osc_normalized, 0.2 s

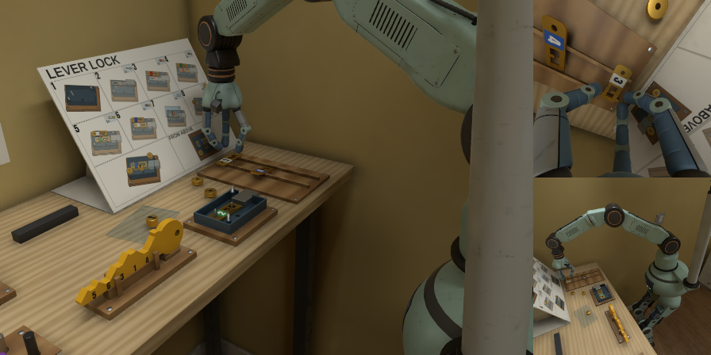R 629 -64 53, 0 0 -100, 98 22 1, 27, tips 0 -41 146, 10 6 147, -10 6 147. Base. Camera -184 575 442, 66 -63 -42, -69 -72 0

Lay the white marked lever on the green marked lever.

[0.004, 0.002, -0.094, 0.000, -0.001, 0.011, 0.62, 0.000, 0.000, 0.000, 0.000, 0.000, 0.000, 0.000, 0.000, 0.000, 0.000, 0.000, 0.000]
